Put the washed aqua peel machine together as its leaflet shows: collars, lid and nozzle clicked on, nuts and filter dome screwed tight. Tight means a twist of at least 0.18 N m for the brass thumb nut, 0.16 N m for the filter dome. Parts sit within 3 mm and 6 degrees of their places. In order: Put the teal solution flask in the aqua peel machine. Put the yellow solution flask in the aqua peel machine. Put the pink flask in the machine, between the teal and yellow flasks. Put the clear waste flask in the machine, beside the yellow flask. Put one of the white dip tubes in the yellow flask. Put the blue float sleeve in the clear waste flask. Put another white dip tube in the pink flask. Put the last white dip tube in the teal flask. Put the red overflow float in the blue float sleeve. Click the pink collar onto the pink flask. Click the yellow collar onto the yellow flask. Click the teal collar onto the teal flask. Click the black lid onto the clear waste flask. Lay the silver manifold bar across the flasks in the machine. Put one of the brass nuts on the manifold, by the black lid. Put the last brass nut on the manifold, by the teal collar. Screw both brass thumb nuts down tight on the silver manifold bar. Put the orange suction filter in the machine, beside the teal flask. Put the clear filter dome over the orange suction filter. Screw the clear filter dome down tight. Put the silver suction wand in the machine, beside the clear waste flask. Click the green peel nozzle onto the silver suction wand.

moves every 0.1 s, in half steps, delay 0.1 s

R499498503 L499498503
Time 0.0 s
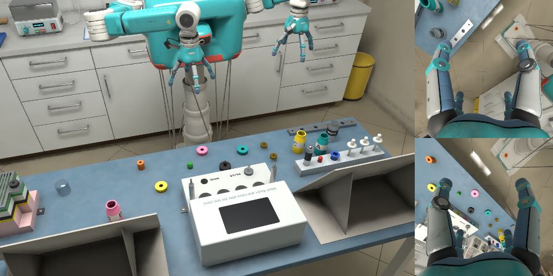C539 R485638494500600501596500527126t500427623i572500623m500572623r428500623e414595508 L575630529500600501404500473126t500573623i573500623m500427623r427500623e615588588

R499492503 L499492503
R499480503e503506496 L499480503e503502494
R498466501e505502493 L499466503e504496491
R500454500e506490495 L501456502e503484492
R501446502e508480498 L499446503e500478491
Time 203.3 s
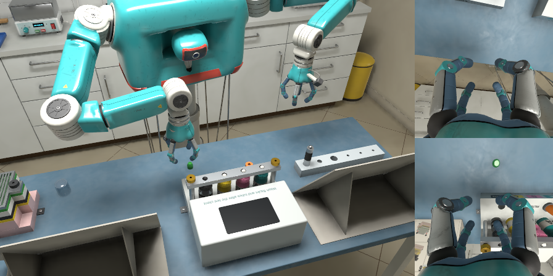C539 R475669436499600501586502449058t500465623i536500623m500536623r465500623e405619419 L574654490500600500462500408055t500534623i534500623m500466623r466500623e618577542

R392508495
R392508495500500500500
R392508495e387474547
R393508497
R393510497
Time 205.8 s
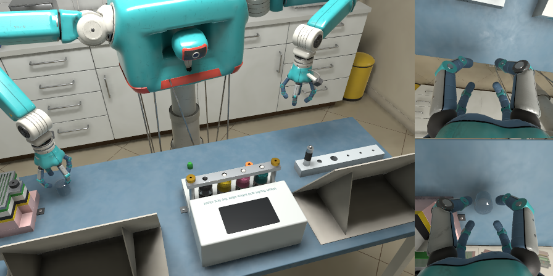C539 R377689430499600501586501449058t500465623i536500623m500536623r464500623e341579458 L574654490500600500462500408055t500534623i534500623m500466623r466500623e618577542

R500534500
R498522501
R499510503
hold
hold
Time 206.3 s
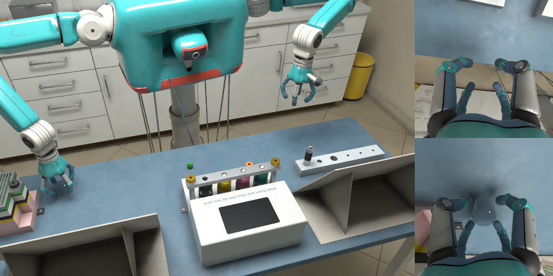C539 R377698430499600501586501449058t500465623i536500623m500536623r464500623e341587457 L574654490500600500462500408055t500534623i534500623m500466623r466500623e618577542

R500498500t500503500i496500500m500496500r504500500
Rt500511500i489500500m500489500r511500500
Rt500508498i487500497m500487497r513500497
Rt500501500i497500500m500498500r502500500
Rt500501500i497500499m500497499r503500499
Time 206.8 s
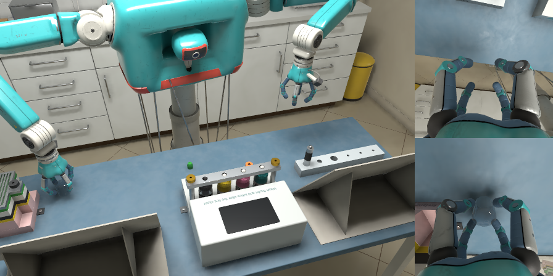C539 R377698430499600501586501449041t500473622i527500623m500528623r473500623e341587457 L574654490500600500462500408055t500534623i534500623m500466623r466500623e618577542

Rt500514495i480500492m500481492r519500492
Rt500527487i464500479m500465479r535500479
Rt500530481i460500469m500461471r540500470
R501494502t500528482i461500470m500463472r539500471
R501480502t500527483i462500472m500464474r538500473
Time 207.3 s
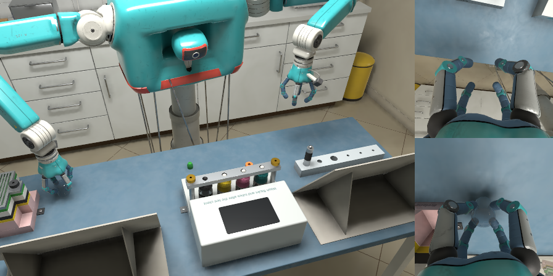C539 R377698430499600501586501449033t500476621i523500621m500522621r477500621e341587457 L574654490500600500462500408055t500534623i534500623m500466623r466500623e618577542

R500462500t500526485i463500474m500464475r537500474
R500438500
R504422503
R517426502
R533442503
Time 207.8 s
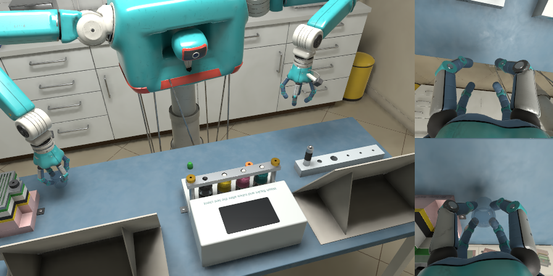C539 R378685430499600500586501449032t500477621i523500621m500522621r477500621e341575459 L574654490500600500462500408055t500534623i534500623m500466623r466500623e618577542

R556462504
R576476508
R593486506
R602490506
R605492506e523588445
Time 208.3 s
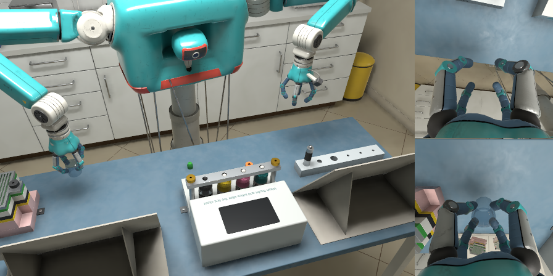C539 R395676431499600501586501449032t500477621i523500621m500522621r477500621e343578456 L574654490500600500462500408055t500534623i534500623m500466623r466500623e618577542

R606492508e539588437
R606492508
R607490506
R607492506
R606492508
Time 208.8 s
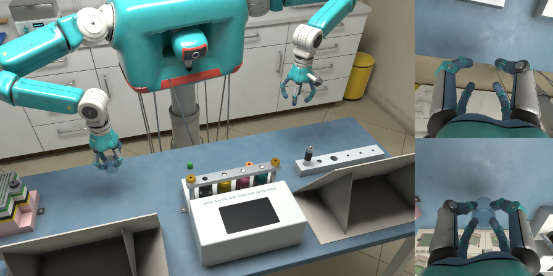C539 R425674433499600501586501449032t500477621i523500621m500522621r477500621e355603439 L574654490500600500462500408055t500534623i534500623m500466623r466500623e618577542

R606492508499502498500
R605490506
R606490508
R606490508
R607490507
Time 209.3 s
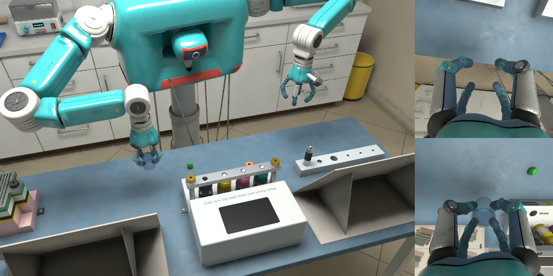C539 R454672434499600501586501448032t500477621i523500621m500522621r477500621e383619424 L574654490500600500462500408055t500534623i534500623m500466623r466500623e618577542

R607492507
R606492508
R606490508t500525485m500465476
R605490506
R607490506
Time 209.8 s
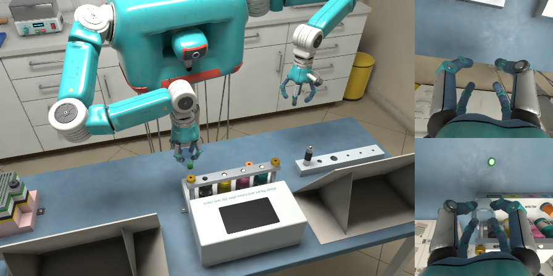C539 R484670436499600501586501449032t500477621i523500621m500522621r477500621e414623420 L574654490500600500462500408055t500534623i534500623m500466623r466500623e618577542

R607490507
R606490508
R606490508
R603492507
R589496506
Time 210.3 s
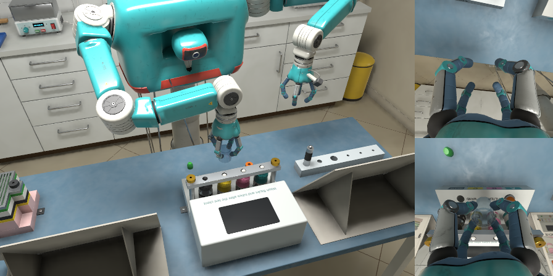C539 R514668438499600501586502449032t500477621i523500621m500522621r477500621e443620426 L574654490500600500462500408055t500534623i534500623m500466623r466500623e618577542

R568504505
R542516503
R519522501
R507514501
R501504502
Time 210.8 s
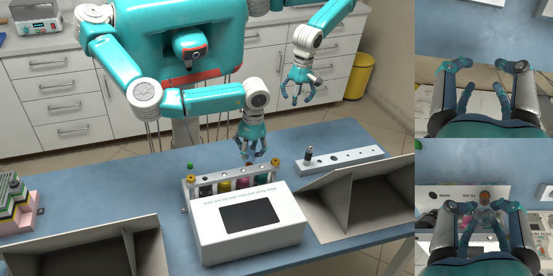C539 R530671439499600501586501449032t500476621i523500621m500522621r477500621e458617434 L574654490500600500462500408055t500534623i534500623m500466623r466500623e618577542

hold
hold
R499508498502500499500
R499518498503500501500
R500518500
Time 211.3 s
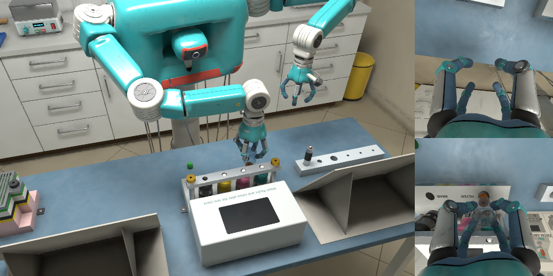C539 R530673439499600501586501449032t500477621i523500621m500522621r477500621e458618434 L574654490500600500462500408055t500534623i534500623m500466623r466500623e618577542

R500514500e503502501
R501522502e504504503
R500530500t500526485i463501473m500464475r537501474
R499532503
R499526503
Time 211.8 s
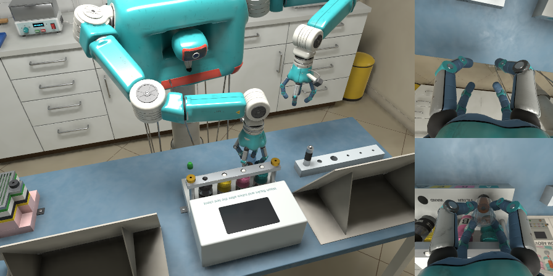C539 R530679439499600502586502449032t500477621i523500621m500522621r477500621e459620436 L574654490500600500462500408055t500534623i534500623m500466623r466500623e618577542

R498514501
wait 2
Rt500514494i479501490m500480491r521501490
Rt500501500i499500500m500499500r501500500
R498502501t500499500i501500500m500501500r499500500
R498502501t500498500i502500500m500502500r498500500
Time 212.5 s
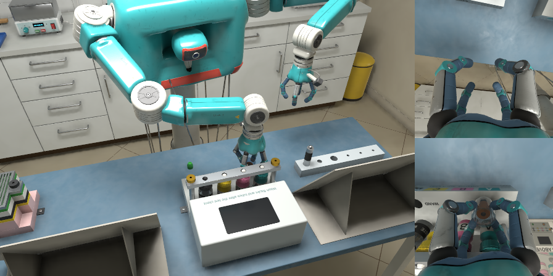C539 R530684439499600501586502449034t500476622i524500622m500523621r476500621e459622437 L574654490500600500462500408055t500534623i534500623m500466623r466500623e618577542

Rt500497500i503500500m500503500r497500500
Rt500497500
hold
Ri503500500m500503500r497500500
Rt500498501i504500501m500504501r496500501
Rt500497501i504500501m500504501r496500501
R500488500t500497501i503500501m500504501r497500501
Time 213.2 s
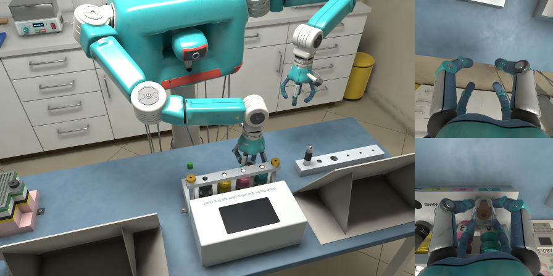C539 R530684439499600502586502449044t500471622i529500622m500529622r471500622e459622437 L574654490500600500462500408055t500534623i534500623m500466623r466500623e618577542

R500470500
R498448501 L493498495t500501500i502500500m500498500r498500500
R496426502t500499500i501500500 L482500482500502500500
R489424501t500504500i495500500m500496500r504500500 L468506465t500501500m500499500
R476436501i495500500 L454510445500504500500
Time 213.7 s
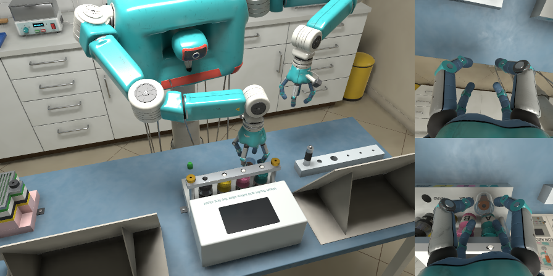C539 R530674439499600501586502449051t500468623i532500623m500532623r468500623e458618434 L572655488500600500461500408057t500535623i535500623m500465623r465500623e618579539

R454458502t500504500i495500500r504500500 L440512432500506500500
R428480501t500500501i499500500m500500501r501500500 L432512425500506500500
R409496502t500508497i487500495m500488496r512500496e422516462 L430514421500506500500e461530390
R398504503t500502500i499500500m500498500r502500500 L430514421499506498500e453522396
R391508503t500508497i488500496m500489496r511500496 L431514423497506499500
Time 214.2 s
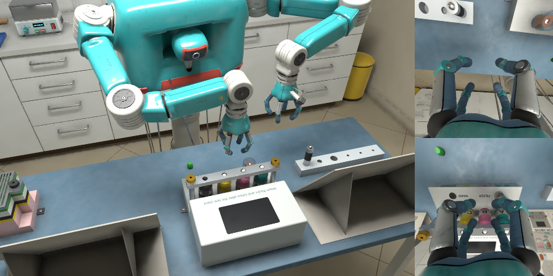C539 R515664439499600501586501449040t500473623i525500622m500527622r474500622e444618425 L556659469500600501457501410058t500535623i536500623m500464623r464500623e612588511

R391508503t500498501i505500502m500503502r496500502 L431514423498506501500
R391506503t500497501 L431516423500506500500
R391506503t500496502 L432516425500506500500
R391508503 L441520434498506501500
R391508503498500501500 L454530450497504499500
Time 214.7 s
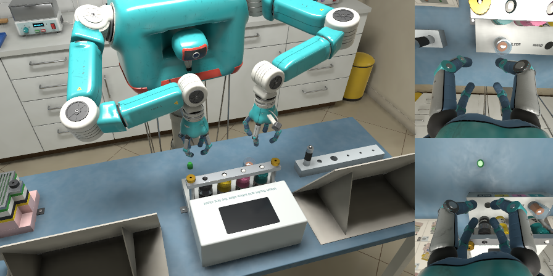C539 R485667439499600501586501449037t500474623i525500623m500525623r475500623e415622420 L537664447500600501452501412058t500535623i536500623m500464623r464500623e595594487

R391506503 L470538468497504499500
R391506503 L485538485
R395508503 L495528496
R403508503
R422512502 L501500502500500500500
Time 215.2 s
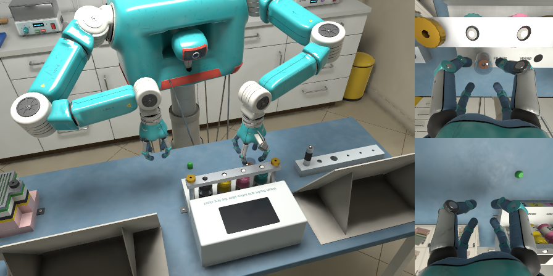C539 R455670439500600501586501449038t500474623i526500623m500526623r474500623e384620424 L530673439500600500449500414058t500535623i536500623m500464623r464500623e585601481

R449518502
R474516502
R491506500
hold
hold
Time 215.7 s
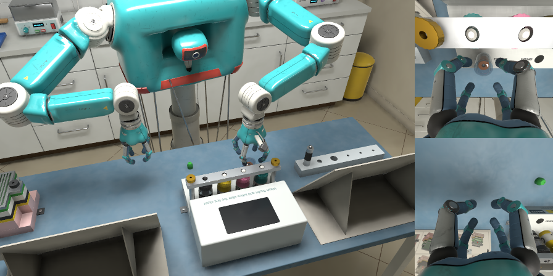C539 R443674439499600501586501449038t500474623i526500623m500526623r474500623e371617430 L530674439500600501449500414058t500535623i536500623m500464623r464500623e585601481

hold
L498514501t500497499i496500499m500504499r504500499
L498532501t500489497i485500496m500514496r515500496
L499538503t500496499i494500499m500505499r505500499
L498532501497500499500t500489497i485500495m500515496r515500495
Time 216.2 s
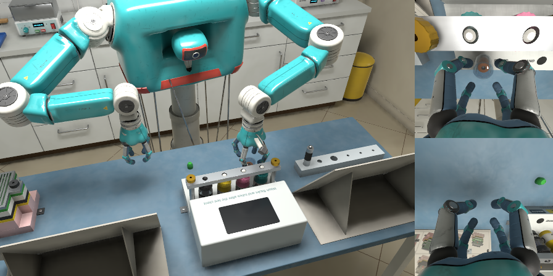C539 R443674439499600501586501448038t500474623i526500623m500526623r474500623e371617430 L530676439500600501449501414054t500534623i534500623m500466623r466500623e585603481

L497520504485494497500t500504502i506500502m500494502r494500502
R499498503 L497506506471486492500i508500502
L497502508463476485500t500507502i510500503m500491503r490500503
L497500506459462481500i504500501m500496501r496500501
L493498504461442482500m500499500
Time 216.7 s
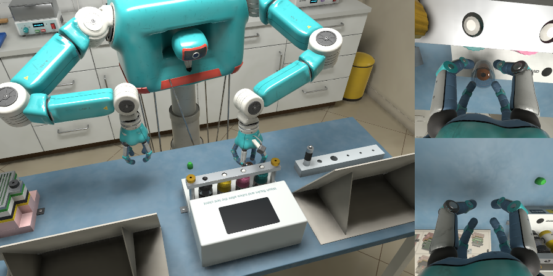C539 R443674439499600501586501448038t500474623i526500623m500526623r474500623e371617430 L530683439508598483458487410050t500531623i532500623m500468623r468500623e585606482

L493498504470424482500i499500500
L494498501484414486500
L496496497495410494500
L498498496499410498500
L498498496500416500500t500496500i495500500m500504500r504500500e457514486
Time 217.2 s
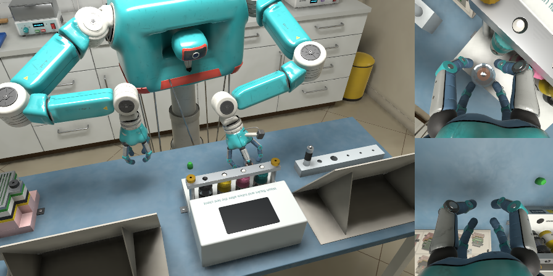C539 R443674439499600501586501448038t500474623i526500623m500526623r474500623e371617430 L529683439538590479522469407052t500533623i533500624m500467623r467500623e573616478

L497498499500430500500t500495500i494500500m500510500r505500500e468488483
L497496499498448501500t500495500i494500500m500507500r505500500
L500496500498472501500t500495500i494500500m500505500r505500500
Lt500500499i499500500m500504500r505500500
Lt500498499i498500499m500501499r501500499
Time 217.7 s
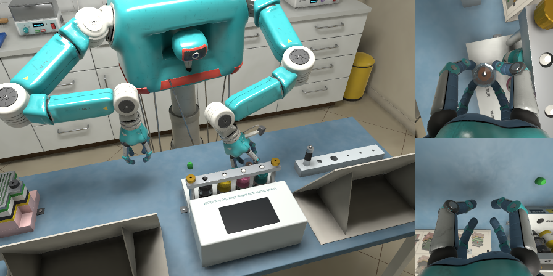C539 R443674439499600501586501448038t500474623i526500623m500526623r474500623e371617430 L529683439543590503569469434041t500528624i528500624m500474623r472500623e565617475

Lt500490496i486500494m500513495r512500495
Lt500482493i475500489m500522489r522500490
Lt500476488i468500482m500530482r530500483
Lm500529484r529500485
Lt500477489i470500483r528500485
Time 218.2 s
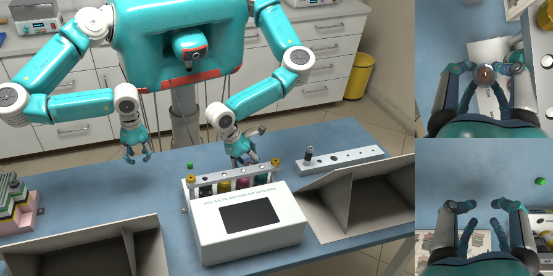C539 R443674439499600501586501448038t500474623i526500623m500526623r474500623e371617430 L529683439543590503569470434036t500527623i525500623m500477622r476500622e565617475

L498494501
L498492501
hold
hold
L501496502501520497500
L502498504501546497500
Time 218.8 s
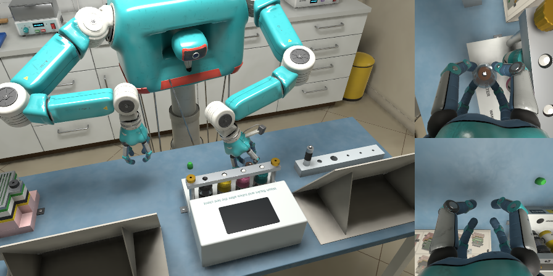C539 R443674439499600501586501448038t500474623i526500623m500526623r474500623e371617430 L529682439543590502568469433035t500526623i524500622m500478622r476500622e565616475

L503498505500568500500
L501498506500584500500e541466506
L503498505500590500500
L503498505500590500500
L503498505500592500500
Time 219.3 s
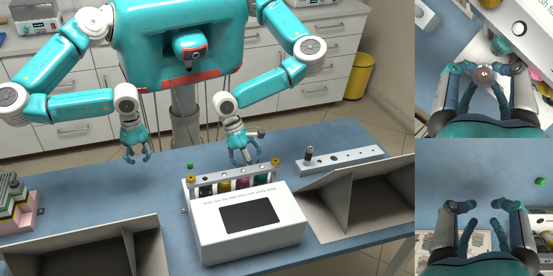C539 R443674439499600501586501448038t500474623i526500623m500526623r474500623e371617430 L530682439534590473506469405035t500526623i524500622m500478622r476500622e574609476

L505498504500588500500
L505498504500574500500
L504498503500554500500e530472514
L501498502500530500500i470501483r527501485
Li470501483r527501485
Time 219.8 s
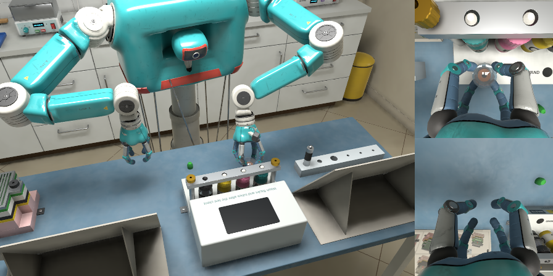C539 R443674439499600501586501448038t500474623i526500623m500526623r474500623e371617430 L530682439509590457445469423035t500526623i524500622m500478622r476500622e586601481

Li470501483r527501485
Li470501483r527502485
Li470502483r527502485
Li470502483r527502485
L500498500i470502483r527502485
L500500500i470502483r527502485
Li470502483r527502485
Li470502484r527502486
Li470502484r527502486
Li470502483r527502485
L500500500500512500500i470502483r527502485
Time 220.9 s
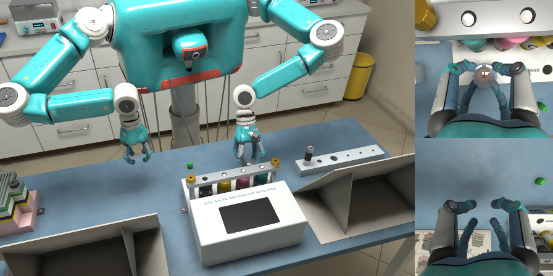C539 R443674439499600501586501448038t500474623i526500623m500526623r474500623e371617430 L530682439509590457444469423035t500526623i524500622m500478622r476500622e586600481

L500500500500532500500i470502483r527502485
L502500499500554500500i470502484r527502486
L504500500499576498500i470502484r527502486e523460513
L504500500499590498500t500477488i470502483r527502485
Re500500500 L506500499502594499500i470503483r527503485e498432496
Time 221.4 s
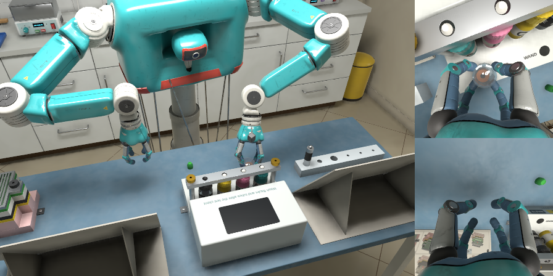C539 R443674439499600501586501448038t500474623i526500623m500526623r474500623e371617430 L530682439492590457419469450035t500526623i524500622m500478622r476500622e590594484

L505500497502586499500i470503484r527503486e474422480
L503500496500574500500t500477489i470503484r527503486e443418464
L499500498498566501500i470503484r527503486
L502500495498560501500i470503484r527503486e368422445
L501498493498554501500i470503484r527503486e386454458
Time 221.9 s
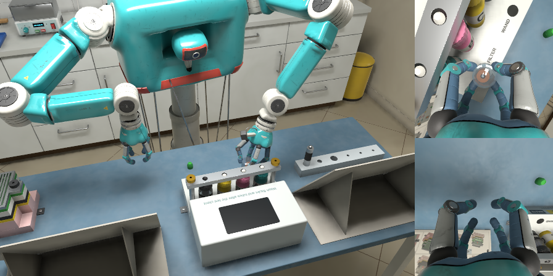C539 R443674439499600501586501448038t500474623i526500623m500526623r474500623e371617430 L530683440465590475407469519035t500526622i524500622m500478622r476500622e579573477

L501498497499540498500i470503484r527503486e445488481
L500498500500520500500i470503483r527503485e488502495
Li470503483r527503485
Li470503483r527503485
Li470503483r527503485
